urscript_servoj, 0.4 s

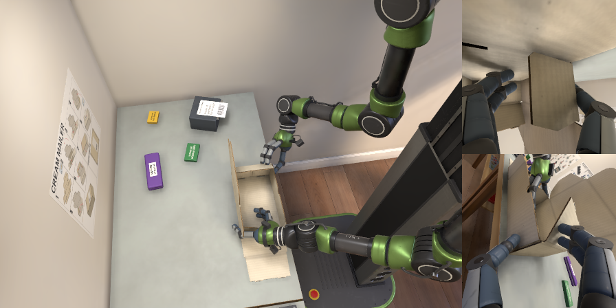R joints 47 -16 82 34 -93 -93, 336 -212 71, 59 78 -21, 46 -10 88, 60, tips 0 -39 145, 12 38 147, -12 38 146. L joints -32 -11 72 -114 -18 2, 446 -33 30, 45 -69 -56, 88 46 13, 79, tips 0 51 146, 12 -47 145, -12 -43 147. Torso joints 780. Base. Camera 549 434 1180, -6 -54 -84, -99 13 -1
servoj([0.8249, -0.2737, 1.4387, 0.6002, -1.6319, -1.6181]) # right
rq_move(134) # right
set_thumb([0.000, -0.039, 0.145]) # right
set_index([0.012, 0.038, 0.147]) # right
set_middle([-0.012, 0.038, 0.146]) # right
servoj([-0.5669, -0.1967, 1.2571, -1.9896, -0.3189, 0.0384]) # left
rq_move(96) # left
set_thumb([0.000, 0.051, 0.146]) # left
set_index([0.012, -0.047, 0.145]) # left
set_middle([-0.012, -0.043, 0.147]) # left
set_torso([0.780])
set_base([0.000, 0.000, 0.0000])

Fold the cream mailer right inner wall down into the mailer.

servoj([0.6364, -0.2749, 1.5590, 0.4492, -1.6878, -1.2608]) # right
set_index([0.012, 0.037, 0.147]) # right
set_middle([-0.012, 0.038, 0.147]) # right
servoj([-0.5887, -0.1881, 1.2158, -2.0465, -0.3754, 0.0647]) # left
rq_move(103) # left
set_thumb([0.000, 0.048, 0.146]) # left
set_index([0.012, -0.045, 0.146]) # left
set_torso([0.779])
set_base([0.000, 0.000, 0.0006])
